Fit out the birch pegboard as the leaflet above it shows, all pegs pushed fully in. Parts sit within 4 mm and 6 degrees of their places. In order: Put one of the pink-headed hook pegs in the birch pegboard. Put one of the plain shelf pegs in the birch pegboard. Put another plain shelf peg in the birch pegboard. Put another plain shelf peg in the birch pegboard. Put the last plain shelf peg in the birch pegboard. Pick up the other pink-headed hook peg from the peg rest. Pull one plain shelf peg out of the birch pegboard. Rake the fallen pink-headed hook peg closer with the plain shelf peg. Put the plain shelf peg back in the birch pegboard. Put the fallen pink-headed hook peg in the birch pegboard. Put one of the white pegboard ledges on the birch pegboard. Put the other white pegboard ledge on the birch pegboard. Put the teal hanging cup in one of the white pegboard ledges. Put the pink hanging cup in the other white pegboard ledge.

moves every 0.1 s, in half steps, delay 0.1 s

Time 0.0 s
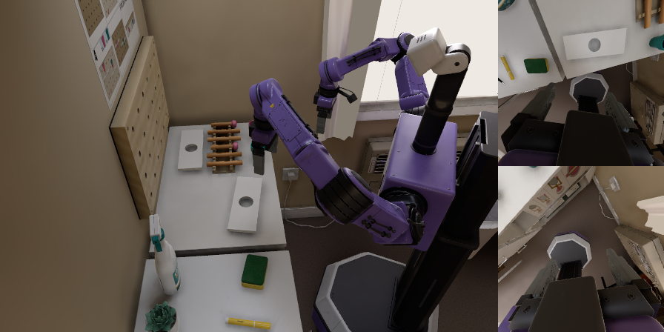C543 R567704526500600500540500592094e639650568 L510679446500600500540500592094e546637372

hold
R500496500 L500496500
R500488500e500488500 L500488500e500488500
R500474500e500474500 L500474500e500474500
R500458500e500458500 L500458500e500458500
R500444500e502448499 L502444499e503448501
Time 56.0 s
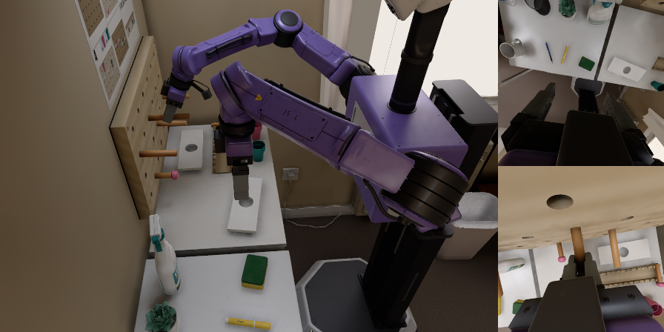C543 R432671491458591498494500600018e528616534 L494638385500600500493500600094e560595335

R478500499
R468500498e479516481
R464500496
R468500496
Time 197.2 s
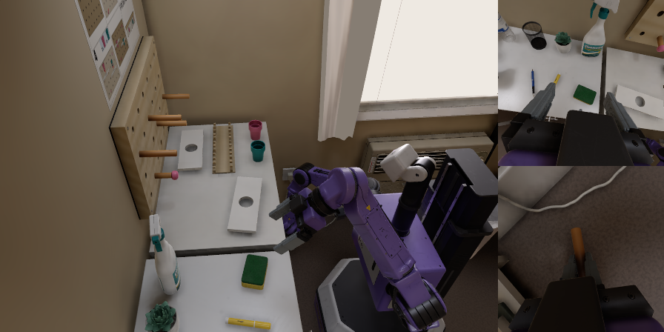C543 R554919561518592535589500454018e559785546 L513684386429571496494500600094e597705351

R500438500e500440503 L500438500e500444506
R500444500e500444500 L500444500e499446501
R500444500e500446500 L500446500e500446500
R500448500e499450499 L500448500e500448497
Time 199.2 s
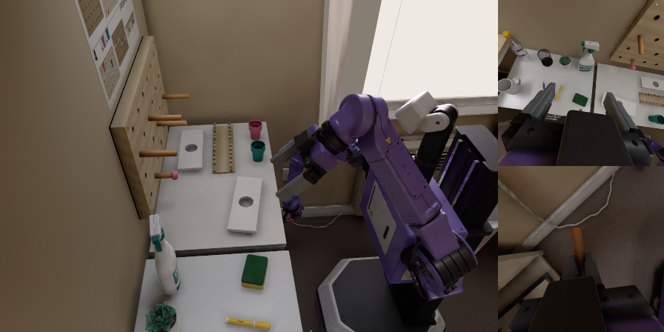C543 R554873561518592535589500454018e559739546 L513638386429571496494500600094e596660352

R500444500e500446500 L500446500e500446500
R500444500e500444500 L500444500e501444501
R500444500e500446500 L500446500e501446499
R500446500e500446500 L501446499e500446500
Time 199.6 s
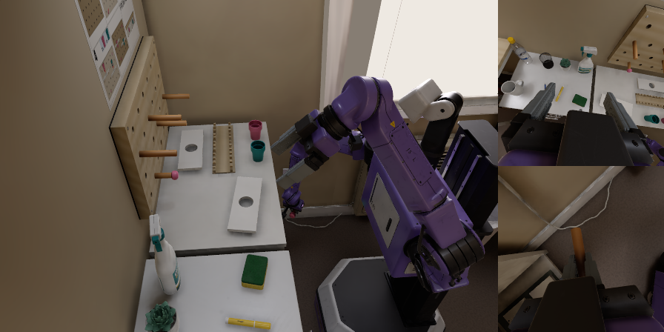C543 R554863561518592535589500454018e559730546 L513629386429571496494500600094e596651352

R500446500e500446500 L501446499e500448500
R500448500e499450499 L500448500e499448499
R500446500e500448500 L500446500e500446500
R500446500e500446500 L500446500e500446500
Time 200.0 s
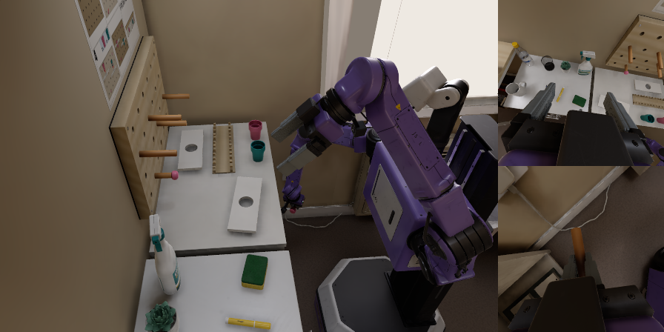C543 R554854561518592535589500454018e559721546 L513620386429571496494500600094e597642352

R500446500e500448500 L500448500e501446499
R500446500e500446500 L500446500e500446500
R500446500e500446500 L500446500e500446500
R500446500e499448499 L500446500e500446500
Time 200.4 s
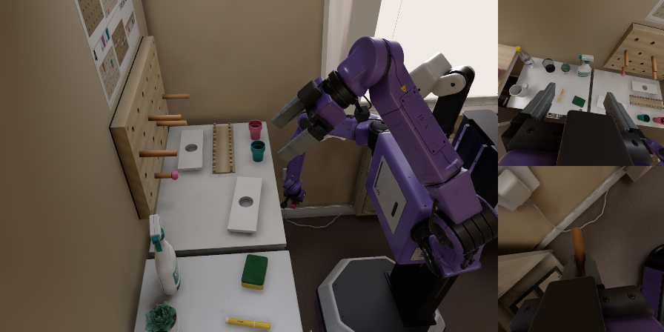C543 R554846561518592535589500454018e559713546 L513611386429571496494500600094e597633352

R500446500e500446500 L500446500e500446500
R500448500e499448499 L500448500e500446497
R500452500e500454497 L501452499e500448492
R501460499e500460494 L501460499e502452487
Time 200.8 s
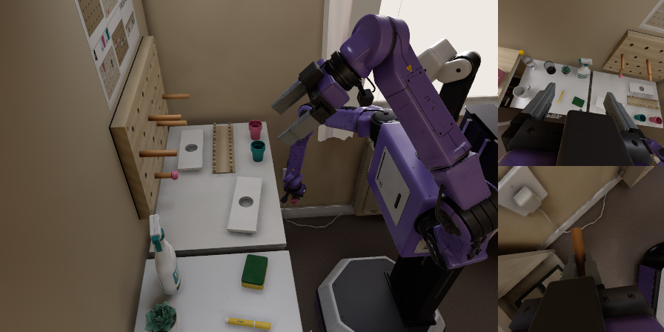C543 R554837561518592535589500454018e559704546 L513602386429571495494500600094e597624352

R501468499e500468497 L500468500e502462490
R501476499 L500476500e501474496
Le500486500
hold
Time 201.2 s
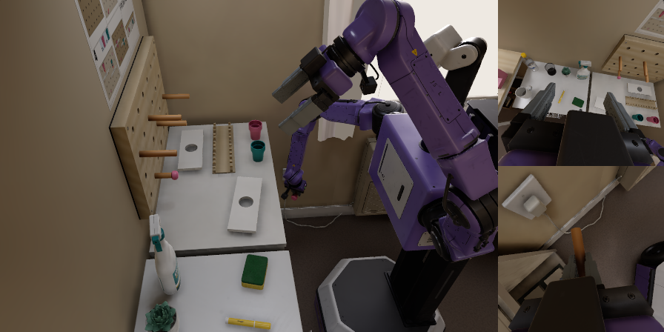C543 R554831561518592535589500454018e559697545 L513596386429570496494500600094e597617350

hold
hold
R500494500 L501494499
R500484500e500486500 L500486500e500486500
R500470500e499470499 L500470500e500470500
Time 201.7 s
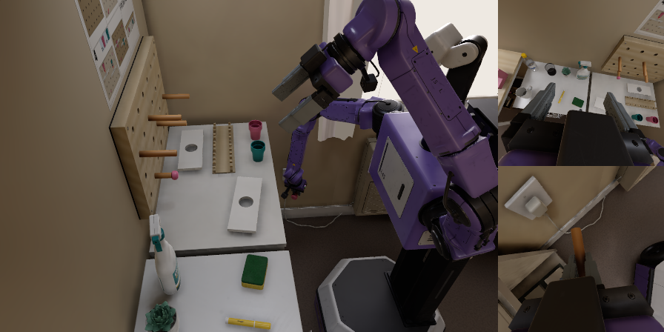C543 R554830560518592535589500454018e559697546 L513595386429571496494500600094e597616351

R500454500e500454500 L500454500e500454500
R500440500e500440503 L501440499e499444507
R500432500e500434506 L501432499e498442510
R500436500e500436503 L500436500e499442507
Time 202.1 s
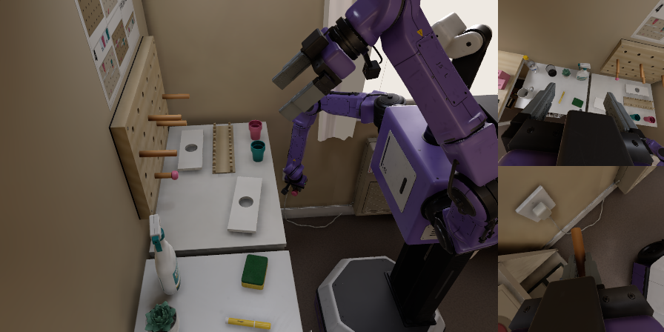C543 R554822560518592535589500454018e559691546 L513588386429571496494500600094e597611351

R501438501e500440503 L500438500e499442504
R500444500e500444500 L500444500e500444500
R500444500e500446500 L500446500e501444499
R500446500e499446499 L500446500e501444499
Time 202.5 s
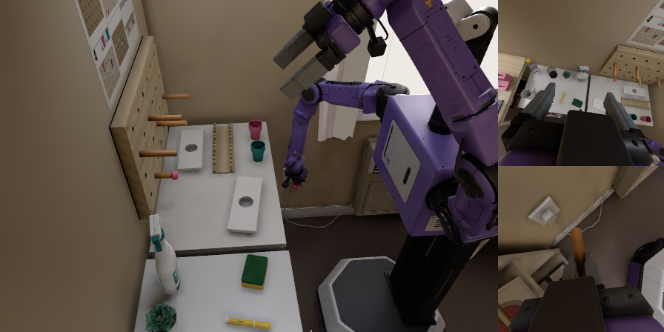C543 R554812561518592535589500454018e559680546 L513577386429571495494500600094e596601352

R500444500e499446499 L500446500e501444499
R500446500e499446499 L500444500e500446500
R500446500e500446500 L500446500e500446500
R500452500e500452497 L501450499e500448494
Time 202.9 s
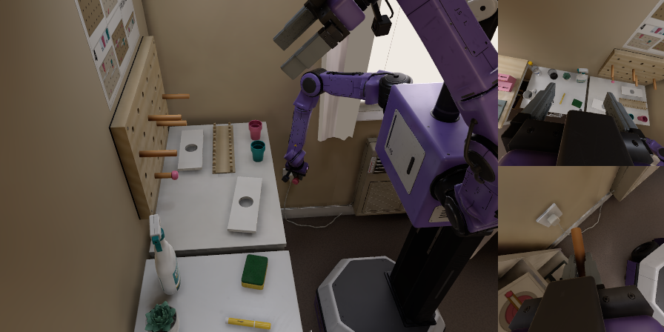C543 R554802561518592535589500454018e559669546 L513567386429571496494500600094e597590352

R500462500e501464496 L500464500e502456487
hold
L500492500
hold
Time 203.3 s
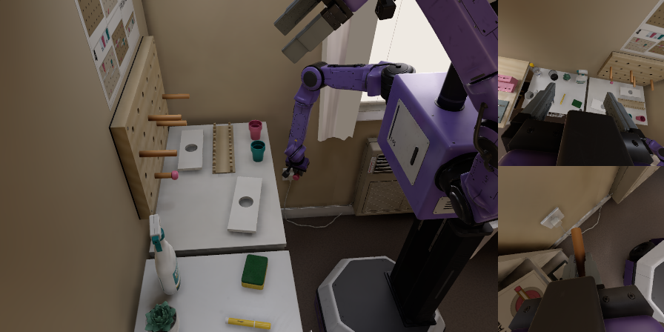C543 R554798561518592535589500454018e559665545 L513563386429570495494500600094e597584350

hold
hold
hold
R500496500
R504488499503494500500
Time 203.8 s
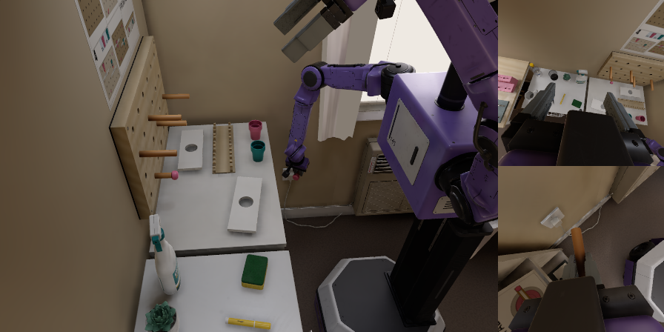C543 R554798561518592535589500454018e559664546 L513563386429571496494500600094e597584350

R509476497504488501500
R514456495508478503500
R521438493510472504500 L501500499
R523420492511464506500
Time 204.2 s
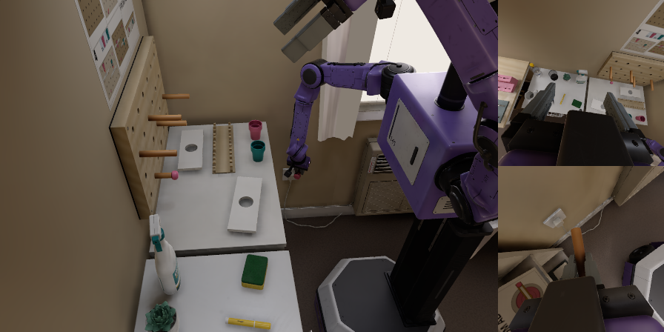C543 R555794560515591538591502459018e558661546 L513563386429571495494500600094e597584350

R521406493511460509500
R514392492507456513500
R507384493504456516500
R497378491498456518500
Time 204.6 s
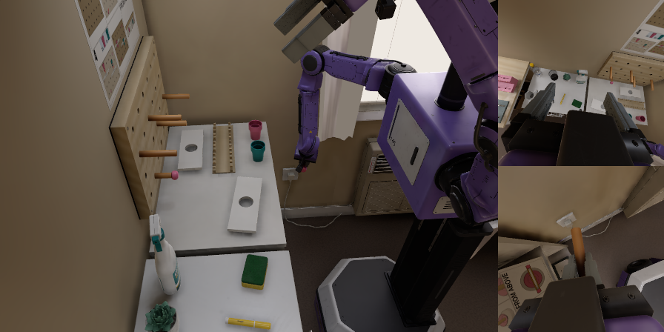C543 R559780559502589545598508480018e558648548 L513563386429571496494500600094e597584350

R486378491494456517500
R473380493493456515500
R459384498491456511500
R443392505491454508500
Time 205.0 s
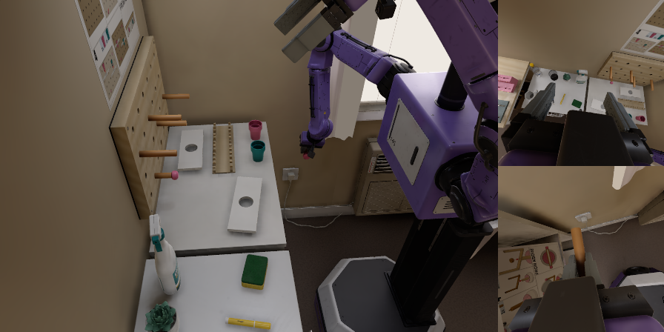C543 R556757557480590539598518508018e567623552 L513563386429570495494500600094e597584350

R429398510491454506500
R418400516493452501500
R412400519496452499500
R408398517497452497500
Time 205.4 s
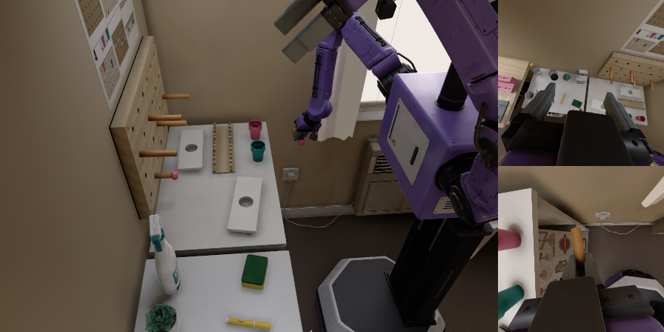C543 R545740559468591527592522533018e574605546 L513563386429570495494500600094e597584350

R409398513499454493500
R411394506500454492500
R415392499502454487500
R421390491503456486500
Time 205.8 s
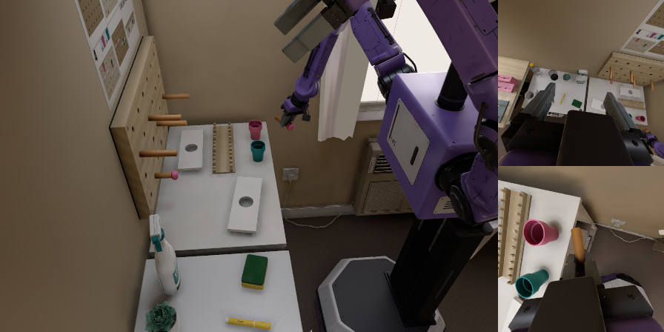C543 R530724561466592518581519556018e578594536 L513563386429571495494500600094e597584350

R428390484503456483500
R437396481503460483500
R448408481504464484500
R459428484504472487500
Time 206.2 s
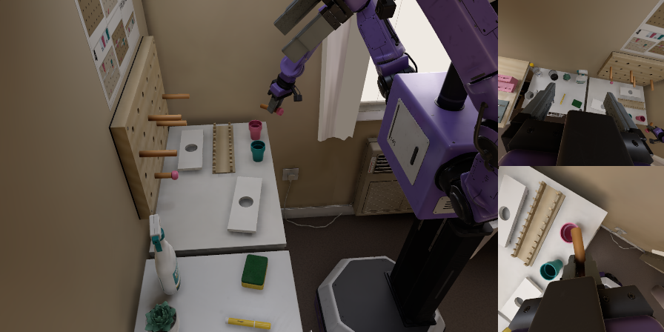C543 R519708559470595512568512572018e579588528 L513563386429571495494500600094e597584350

R470450490503480492500
R482470493
R492486497500496497500
hold
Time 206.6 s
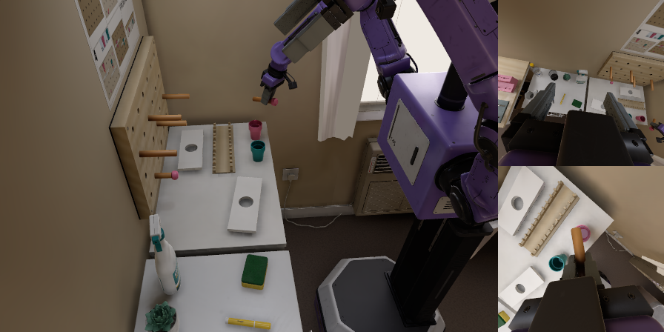C543 R513697557474596510558507581018e580586523 L513563386429571496494500600094e597584350

R500500500
hold
hold
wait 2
B509500500
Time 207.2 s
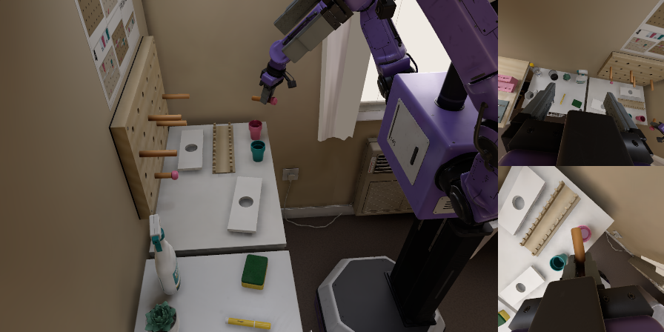C543 R513697557475596510558507581018e580586522 L513563386429571496494500600094e597584350

B524500500
B540500499
B550500499
B554500499
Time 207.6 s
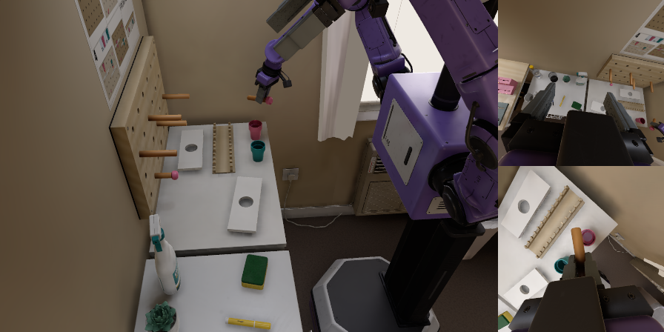C543 R503697556474596510558507581018e566586522 L504562385429570496494500600094e583584349

B550500500
B539500500
B522500500
hold
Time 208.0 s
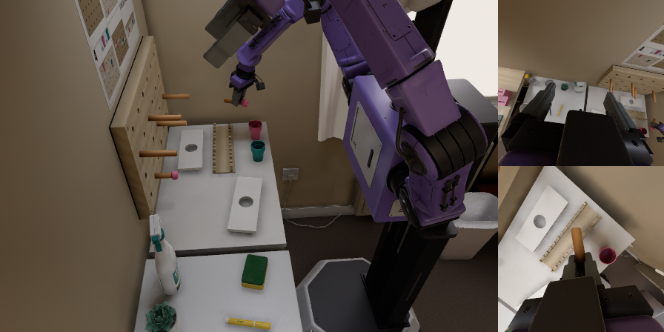C543 R483698555475596510558506581018e551586521 L483563384430571496494500600094e568584348

hold
hold
hold
hold
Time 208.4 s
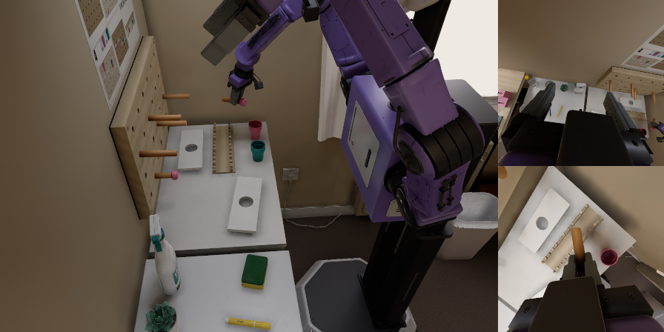C543 R484697555474596510558507581018e550586521 L484562384429570496494500600094e566584348

R487490501504496499500
R482476501508490500500
R467454504516484502500
R455440505521478502500
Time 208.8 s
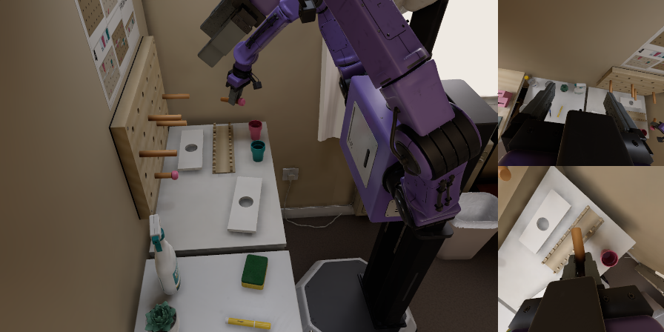C543 R481696555475596511556505582018e549586519 L483563384429571496494500600094e567584348

R439426506527472502500
R431418506530468502500
R426412508530466502500
R426410508530466502500
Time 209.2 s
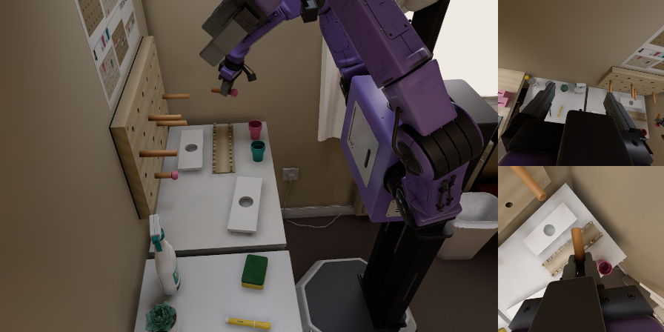C543 R471683556471593521542492591018e548584512 L483563384429571496494500600094e567584348

R425408509531466503500
R424408508533464502500
R422410506533464502500 L500500500
R421410505533464502500
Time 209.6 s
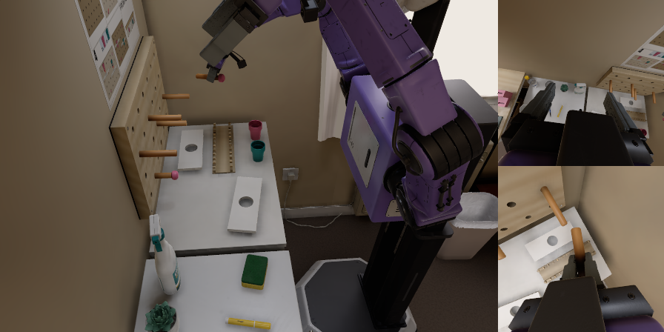C543 R459668558465589531523476594018e547584508 L483563384429570496494500600094e567584348

R418414505531466503500
R415422505531468503500
R414436503527472502500
R417452503523476503500
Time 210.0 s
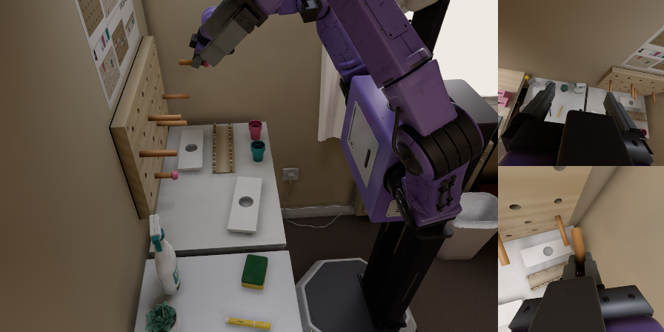C543 R445654559458582539505459591018e542587508 L483563384429570496494500600094e567584348

R428470501517482503500
R443482499511486503500
R466492500507492501500
hold
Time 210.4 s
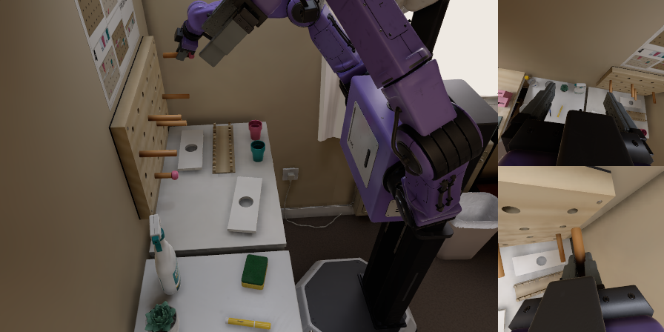C543 R433649559453578542495451587018e537591509 L483563384429571496494500600094e567584348

hold
hold
hold
hold
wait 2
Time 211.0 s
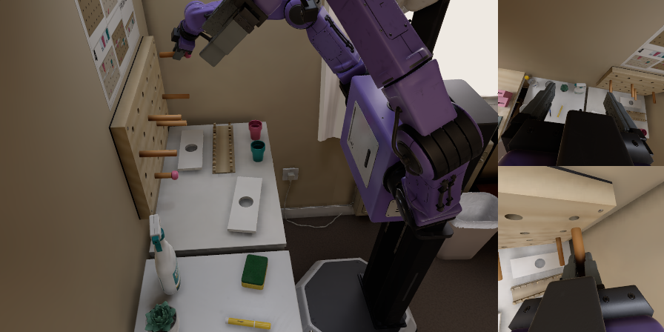C543 R432649559453578542495450586018e537592509 L483563384429571496494500600094e567584348

hold
R490500501
R480502500
R472504500
R470502498
R473502498
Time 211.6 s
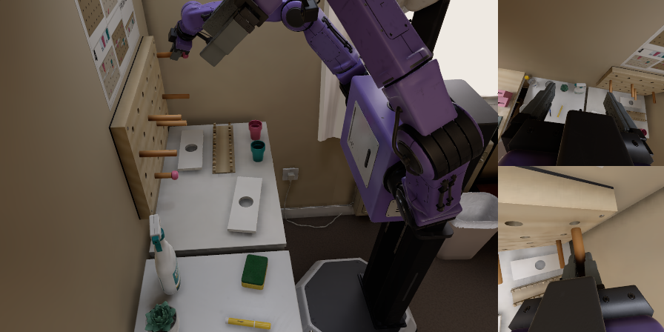C543 R429649559453578542495450587018e533595510 L483563384429571496494500600094e567584348

R477500500
R486498500
R492500500
hold
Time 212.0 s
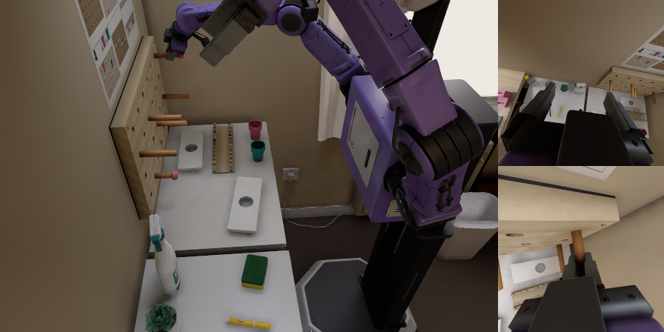C543 R426649559453578542495450587018e531597510 L483563384429570496494500600094e567584348

hold
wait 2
R490500498
R477500497
R467500498
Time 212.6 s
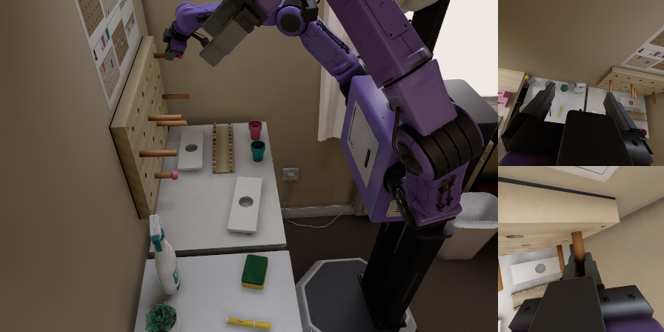C543 R425649559453577542495450587018e530599511 L483563384429571496494500600094e567584348

R465500498
R469500500
R476500498
R484500498
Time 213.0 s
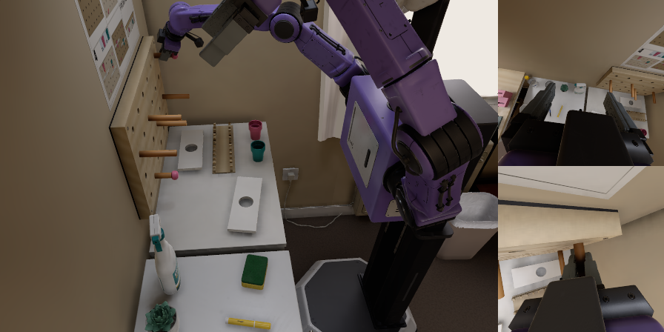C543 R419649559453578542495450586018e525605512 L483563384429571496494500600094e567584348

hold
hold
hold
hold
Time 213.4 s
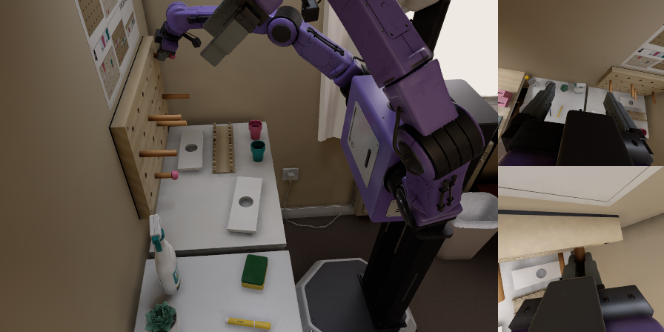C543 R418649559453578542495450587018e525606512 L483563384429570496494500600094e567584348

R497500500501500501519
hold
hold
hold
hold
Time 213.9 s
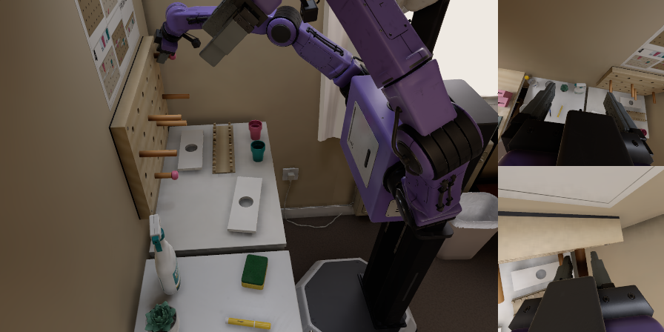C543 R418650559452577542495450586037e525606512 L483563384429571496494500600094e567584348

hold
R501500501
R500498500
R504486493
